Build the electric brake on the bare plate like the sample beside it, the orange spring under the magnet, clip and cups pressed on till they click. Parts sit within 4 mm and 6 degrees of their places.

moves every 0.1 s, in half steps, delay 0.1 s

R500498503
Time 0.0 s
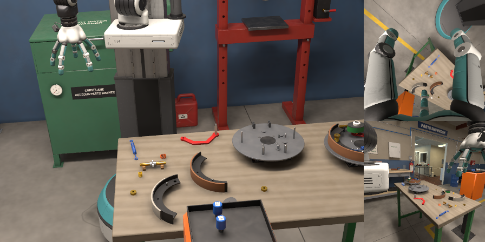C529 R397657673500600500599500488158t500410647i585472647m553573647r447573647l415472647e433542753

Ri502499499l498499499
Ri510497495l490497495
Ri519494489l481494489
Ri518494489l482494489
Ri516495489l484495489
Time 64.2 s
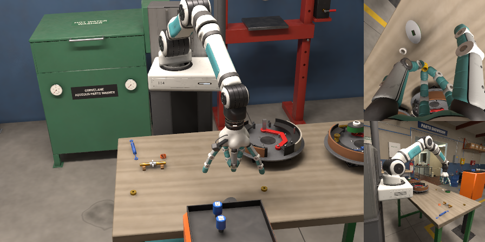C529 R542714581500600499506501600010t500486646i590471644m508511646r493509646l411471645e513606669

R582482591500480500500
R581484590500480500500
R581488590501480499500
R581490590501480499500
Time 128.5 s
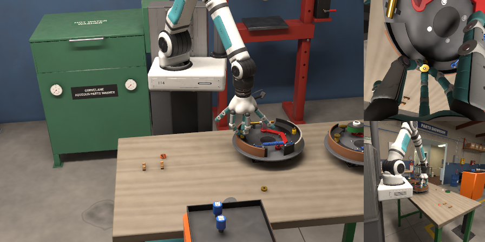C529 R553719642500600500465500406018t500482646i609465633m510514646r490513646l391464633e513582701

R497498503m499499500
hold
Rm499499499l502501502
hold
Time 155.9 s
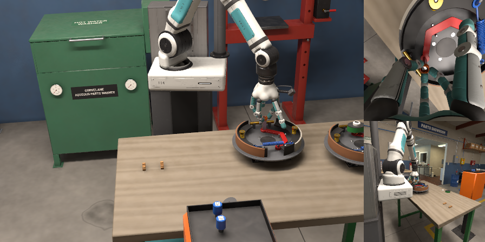C529 R577717661502600501403502476019t500484646i600467640m510515647r489516646l406470644e522583708

R499522501
R497522500
R496524502
R499522501500500500500
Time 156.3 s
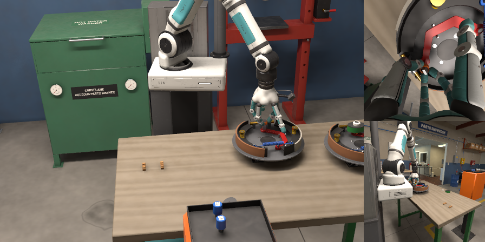C529 R577722661502600501403502476019t500484646i600467640m510515647r489516646l406470644e524585705

R499518501
R499512501
R499508501
R499506501
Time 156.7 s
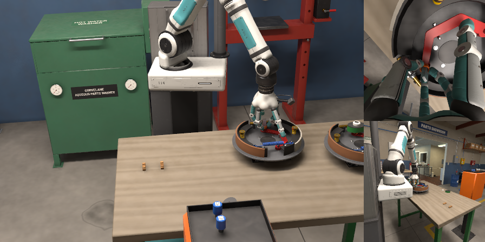C529 R577726661501600501403502476019t500484646i600467640m510515647r489516646l406470644e526586704

R499504501
R499502501
hold
hold
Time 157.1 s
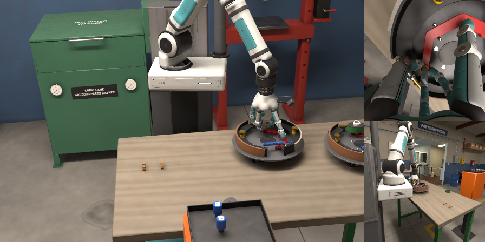C529 R578727661501600501403502476019t500484646i600467640m510515647r489516646l406470644e527586703

Rt500504498m497496498r503498498
R496498502t500501500m500499500r500500501
Rt500499500m500501500r500501500
Rm501501500r499501500
Rt500499499
Rm501501500r499501500
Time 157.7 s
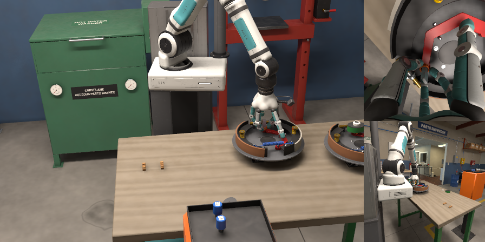C529 R577727661501600501403502476022t500482646i600467640m511516647r488517646l406470644e526586703

Rt500496500m502503500r498503500
R499494501
R499484501t500496500i504499497r499502500l494498496
R499470501i507498495l490496493
R499448499500498500500i507498494r500499500l489496493
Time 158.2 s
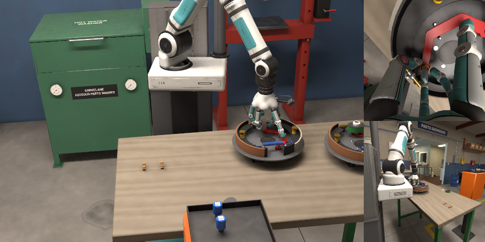C529 R577725661501600501403502476029t500478646i601467639m513518647r486519646l404469642e525585705

R494434489500492500500i507498494l489496492
R478452453500472500500i507498494l490497492
R461480415500452500500i506498495
R454498396500442500500i504499496l496499496
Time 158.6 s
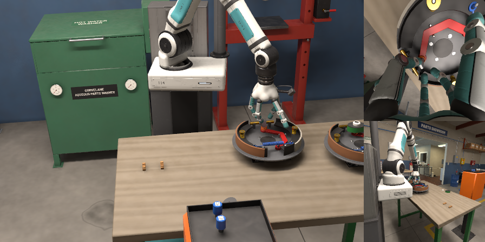C529 R574715654501600501408502462029t500477646i610464632m513519647r486519646l391464632e520583704

R454500396500438500500l498499498
R456500400499434501500l498499498
R456498403497432500500i504499496l497499497
R456498403497432500500i504499496
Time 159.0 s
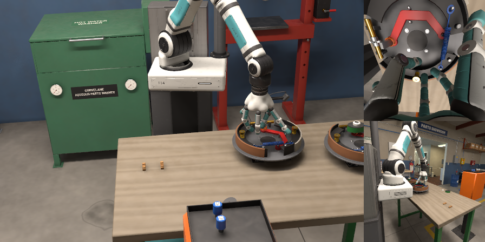C529 R565715632501600502435502424029t500477646i609465633m513519647r486518646l388464630e518588693

R457498404497430500500l499500499
R457498407499430501500i504498496
R457498407497430500500i504498496l498499498
R457498407499430499500
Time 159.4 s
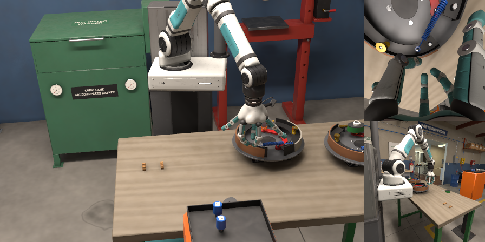C529 R556715611500600501481501402029t500477646i611464631m513519647r486518646l389464631e517594682

R457498407499430499500i502499498
R457498404497430500500l499500499
R457498404497430500500i501500499
R456498406497432500500
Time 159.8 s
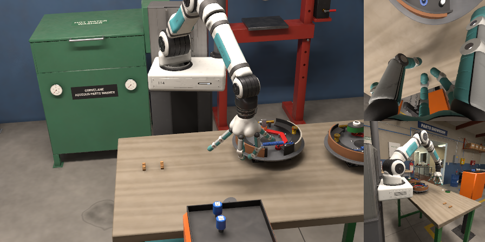C529 R547715590500600501533501406029t500477646i613463629m513519647r486518646l387463629e514604671

R456498406499432499500
R456500403499434499500
R457506404497436500500
R465532422497446500500
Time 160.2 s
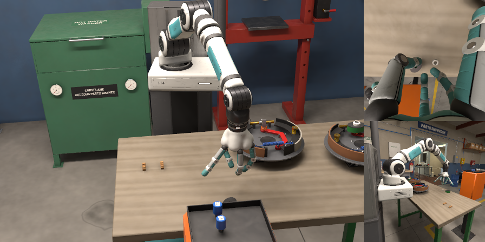C529 R537716568500600501574500433029t500477646i613463629m513519647r486518646l389464631e511620659

R475556447497460500500
R486562474499474501500
R494550492497486500500
R499532499
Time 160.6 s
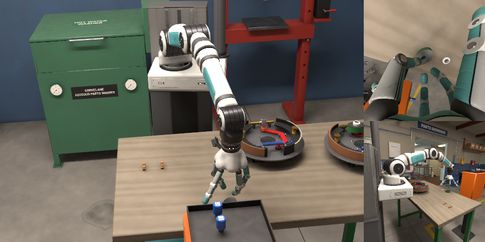C529 R533727558500600501589501455029t500477646i613463629m513519647r486518646l389464631e510633653

R499516501
R497506503500500500500
hold
R499498501
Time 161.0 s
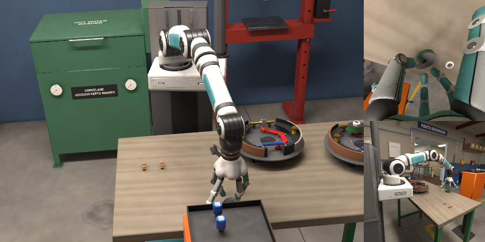C529 R533731558500600500590500456029t500477646i613463629m513519647r486518646l389464631e510635652

hold
hold
hold
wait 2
R499496504
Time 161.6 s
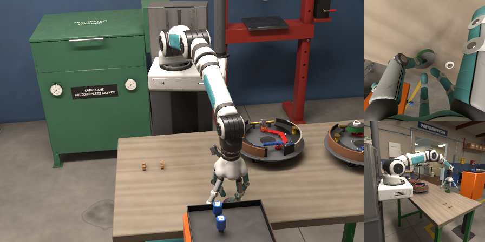C529 R533731558500600500590500456029t500477646i613463629m513519647r486518646l389464631e510635652

hold
hold
hold
R497500503t500496500m503503499r498503500
R497504503t500492500m505506499r496506500
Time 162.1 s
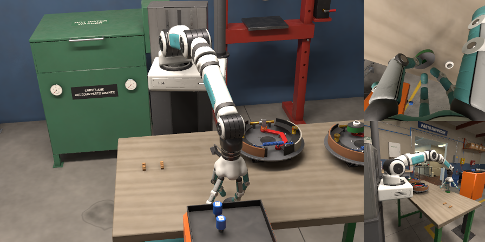C529 R533731558500600500590500456031t500477646i613463629m513519647r486519646l389464631e510635652

R497508503t500490500m506508500r494508500
R499510501t500489500m507509500r493509500
R499514501t500492500m506507500r495508500
R499518504m504505500
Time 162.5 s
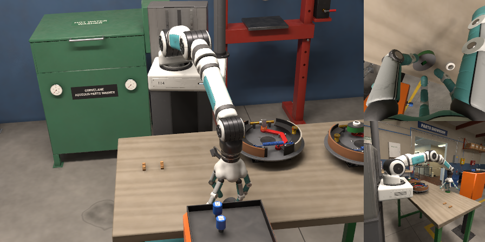C529 R533734558500600500590500456054t500464646i613463629m521528646r479528646l389464631e510636652

R499520504
R497520503
R499518501
R499514501
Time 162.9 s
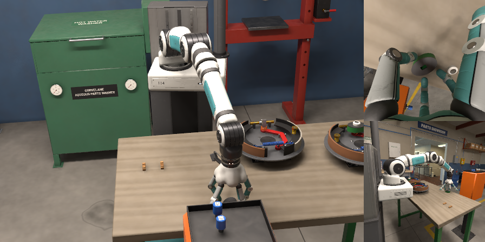C529 R533738558500600500590500456059t500462646i613463629m523531646r478531646l389464631e510639651

R499508504
R497504503
hold
R497500503
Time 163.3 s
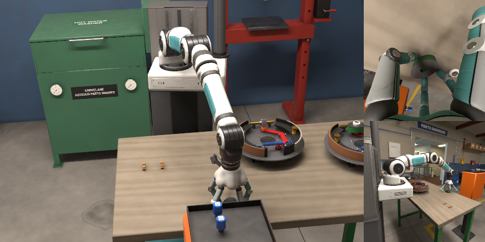C529 R533740558500600500590500456059t500462646i613463629m523531646r478531646l389464631e511640651

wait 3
Rt500503500m498498500r501498500
Rt500504500m497497500r502496500
Rt500504500
Rt500504500m498497500r502497500
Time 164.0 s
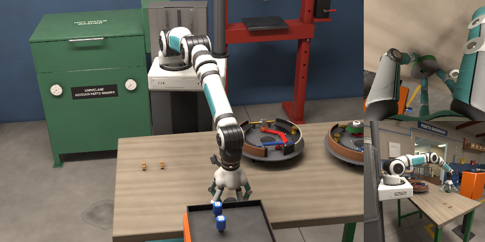C529 R533740558500600500590500456054t500465646i613463629m521529646r479529646l389464631e511640651

Rt500504500m498497500r502497500
Rt500504500m498497500r502497500
Rt500504500m498497500r502497500
Rt500502500m498497500r502497500
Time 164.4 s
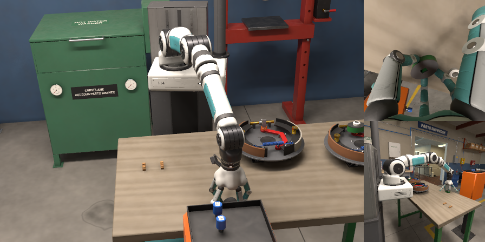C529 R533740558500600500590500456046t500470646i613463629m518526646r481525646l389464631e511640651

Rt500499500m498497500r500501500
Rt500504498i499500501m498498499r502498499l499500499
Rt500512495i496501503m495493496r506492496l501500501
Rt500519491i494502505m491488493r509487493l504501504
Rt500519491i494502505m491487493r510486493l507502506
R499492501i494502505m491487493l507502506
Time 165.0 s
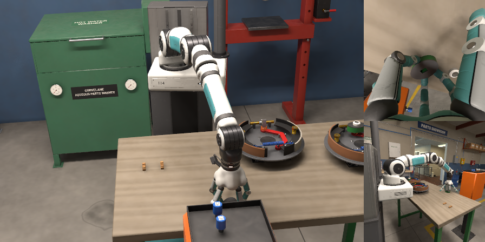C529 R533740558500600500590500456041t500472646i609465633m517524646r483524646l391465633e511640651

R500484503i494502505r509486493l507502505
R500472503i494502505
R502454510500494500500i494502504r508486493l503501502
R504434520500486500500i494502504m492486493l505502503
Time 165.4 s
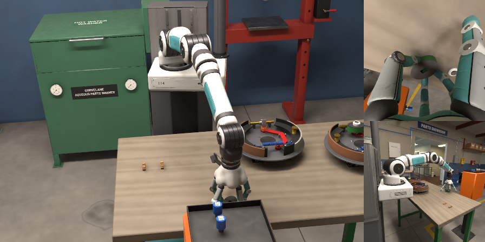C529 R533737558500600500590500457041t500472646i602467638m517524646r483524646l399467639e511636652

R513420539499474499500i494502504l506502504
R524416565499462499500i494502504
R535424586500452500500l504501502
R540438596501444501500
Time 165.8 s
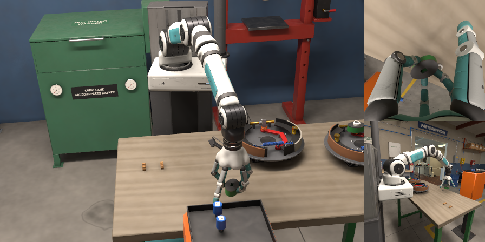C529 R537722568500600499598499478041t500472646i595469643m517524646r483524646l404469642e512615661

R540452601501442501500
R539462603500440500500l503501501
R540468604501438499500
R542472603503438500500i500500499l503501502
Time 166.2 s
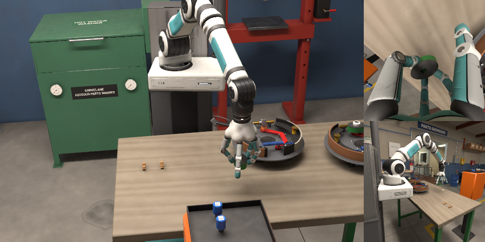C529 R546713590500600499598500522041t500472646i593470644m517524646r483524646l408470644e514599676

R542476603501438501500
R542480606500436500500
R542484606501436499500i497501501l501500500
R542486606501438499500
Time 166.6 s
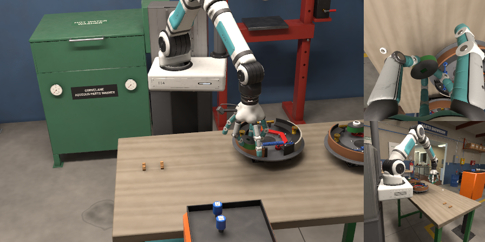C529 R556709612500600499576500565041t500472646i593470643m517524646r483524646l410470645e515589690

R542488606501438501500
R542488606500438500500
R543490607500440500500
R542492608501442499500
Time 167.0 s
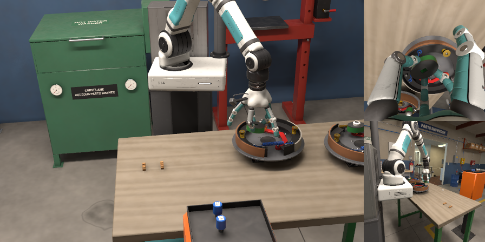C529 R565707635500600499539501592041t500472646i590471644m517524646r483524646l410470645e516582702

R540494604503448500500
R537494596500454500500
R532500578500462500500
R522510556501474499500
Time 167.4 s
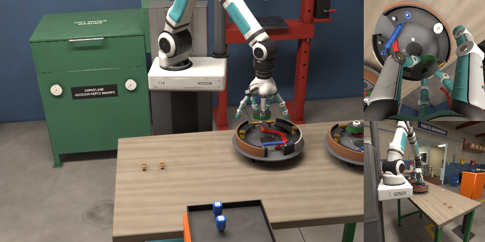C529 R574707656500600499502501600041t500472646i590471644m517524646r483524646l410470645e516579711

R510516531501486499500m493486493r507485493l501501500
R502514513
R500508503
hold
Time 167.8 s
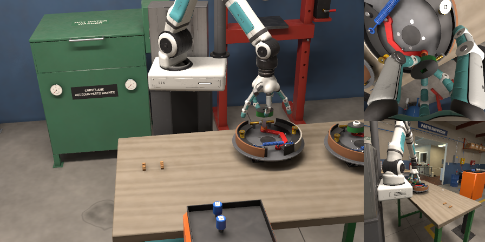C529 R577710662500600499492501600041t500472646i590471644m517524646r483524646l411471645e518580711

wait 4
R497496500
hold
hold
hold
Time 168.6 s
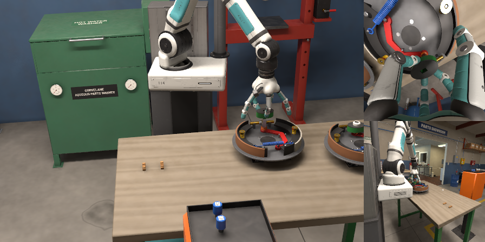C529 R577711662500600500493500600041t500472646i590471644m517524646r483524646l411471645e518580711

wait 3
R497502500500498500500
R496506499501496499500
R496508499
R497508500
R499506501
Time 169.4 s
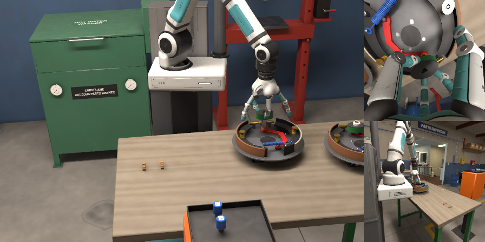C529 R577713661501600500491500600041t500472646i590471644m517524646r483524646l411471645e519581710

R499504501
R499502501
R499504501
R499510501
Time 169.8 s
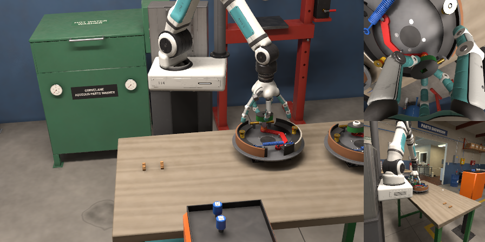C529 R577714661501600500491500600041t500472646i590471644m517524646r483524646l411471645e520581709

R499516501
R497520503
R497522503
R499518501
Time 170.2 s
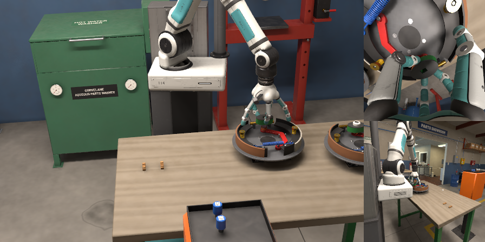C529 R577719661501600500491500600041t500472646i590471644m517524646r483524646l411471645e522583707

R497512500
R497506500m494485493r507485493
R499502501499500499500
hold
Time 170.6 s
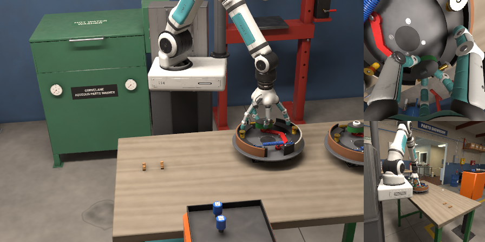C529 R577722661501600500491500600041t500472646i590471644m517523646r483524646l411471645e524584706

hold
hold
Rt500509496m496493497r503492497
Rt500501500m499500500r500499500
Rt500499500m500501500r500501500
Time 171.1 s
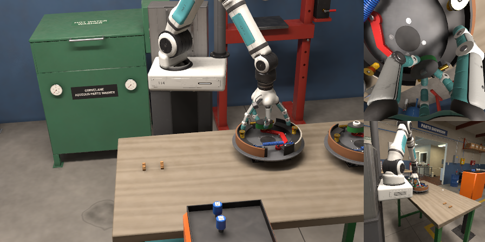C529 R577722661501600500491500600042t500471646i590471644m517524646r483524646l411471645e524584706

Rm501501500r500501500
Rt500500499r500501499
Rt500499500i501500499m501501500r499501500l498499499
Rt500496500m502502500r497503500
R499494501r498502500
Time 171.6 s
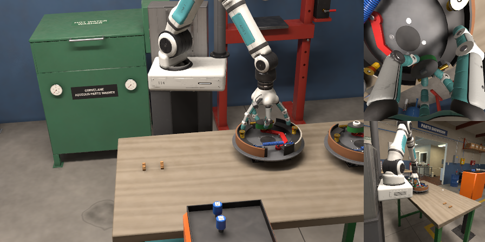C529 R577722661501600500491500600046t500469646i590471644m518525646r482526646l411471645e523584706

R497478503i507498497l493498497
R496464502i510496494m501502500r499501500l486495492
R497472500t500499500i515495491l484495490
Ri512496492m501501500l486496490
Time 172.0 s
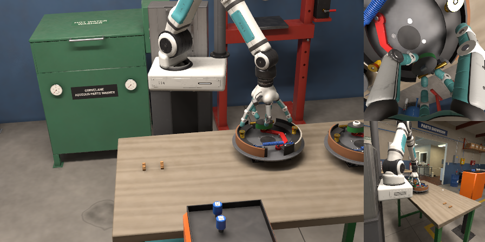C529 R576717661502600500491500600052t500466646i597468640m520527646r480528646l401468640e521582708

R499498501i509497494l490497492
Ri508498494
Rt500499500m501501500l496499497
Rt500492503m505507503r495507503l498499498
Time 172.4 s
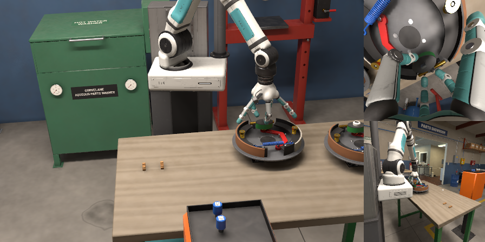C529 R577717661501600500491500600054t500465646i610464631m521528646r480528646l389464631e521582708

Rt500475505m515521505r484521505
Rt500458503i501500499m525535503r474535503
Rt500458498m526536498r473536498l497499497
Rt500468495m519526495r481526495l496499496
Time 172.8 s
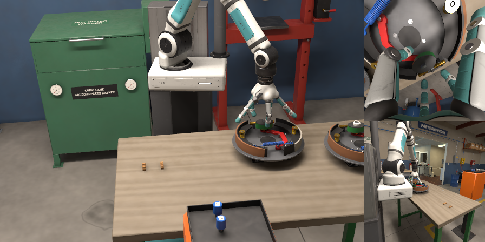C529 R577717661501600500491500600117t500432652i612464630m539553652r461554652l391464633e521582708

Ri501499498
Rl496499496
Rl498499498
Rt500503500i503499497m499499500r501499500l497499497
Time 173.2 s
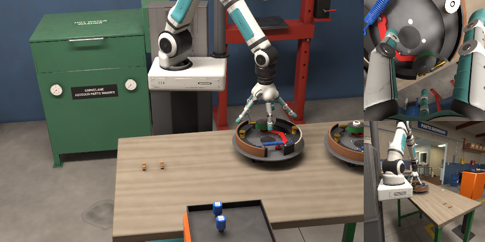C529 R577717661501600500491500600158t500409647i610464632m552572647r447572647l390464631e521582708

R497492492t500507500m497496500r503496500
R493486480t500510500m495493500r505493500
R488488459t500511500i503499497m494492500r506492500
R483494438500502500500t500509499m494492499r506492499
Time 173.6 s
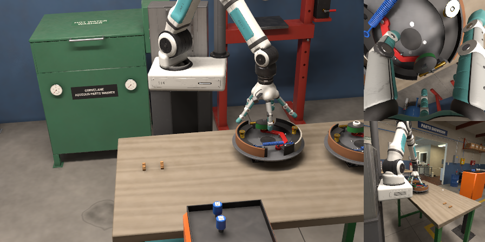C529 R576715658501600500491500600148t500418647i610464632m548567647r451567647l390464631e520582707

R478498415500504500500t500507499m494492499r506492499
R474498401t500505500m494492500r506492500
R472498394499504501500t500505500m494491500r506491500
R471498392499504501500t500506500m493491500r507491500
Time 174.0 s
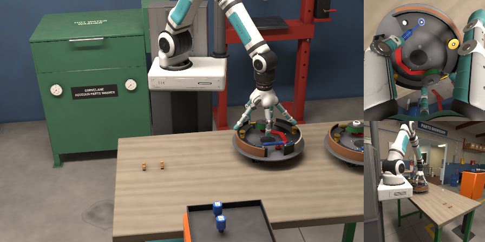C529 R571715639501600500493500600126t500427647i610464632m541557647r459557647l390464631e521587697

R471500392499504501500t500508500m493490500r507490500
R472500394500504500500t500508500m493491500r507491500
R472502394500504500500t500508500m493491500r507491500
R472504394497504500500t500508500m493490500r507490500
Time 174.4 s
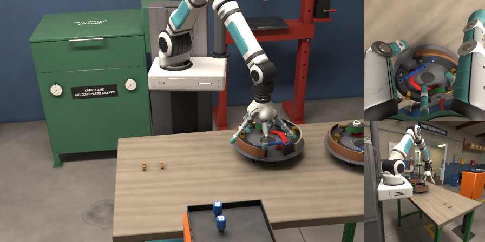C529 R566715615501600501496499600101t500436647i610464632m533546647r467546647l390464631e521595684

R474506395497504500500t500508500m493490498r507490498
R474508395497504500500t500508500m493490494r507490494
R472514394499504501500t500509500m493491491r507491491
R473518397500504500500t500510500m494491489r506492489
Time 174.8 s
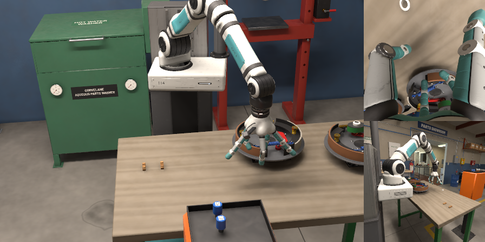C529 R560717591500600500499500600075t500446647i610464632m524533643r476533643l389464631e521608670

R474526398499504499500t500511497m494492491r506492491
R474534404497504500500t500511493m498496495r503496495
R479546419t500511490m498497498r503496498
R484554437497502500500t500510489m498497499r502497499
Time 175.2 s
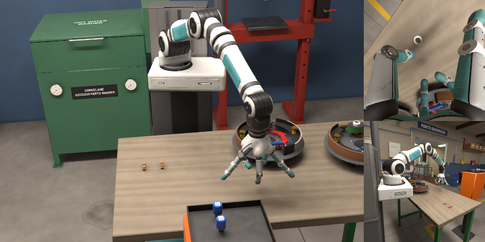C529 R554724570500600501502499600052t500460642i610464632m518525633r482525633l389464631e520628657

R490552464t500510493r502497500
R495544485499502499500t500505499r501499499l498499498
R498528496t500502501i500500499m497496498r503496498l501500500
R499516501t500497499i503499497m499499500r500499500l498499498
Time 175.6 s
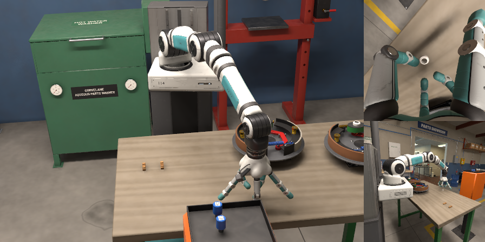C529 R553735562500600501503499600041t500470635i610464632m516522632r484522632l389464631e520641653

Rt500501498i503499497r500500501
R499500504t500504498r499501501
R499498501t500504499
Ri504499496
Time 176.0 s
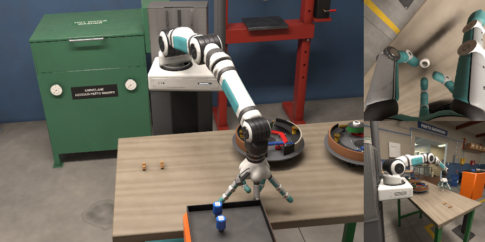C529 R553737562500600500503500600038t500472633i610464632m515521632r484522632l388464630e520641653

hold
Ri503499497
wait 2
R499496504
Ri504499496
hold
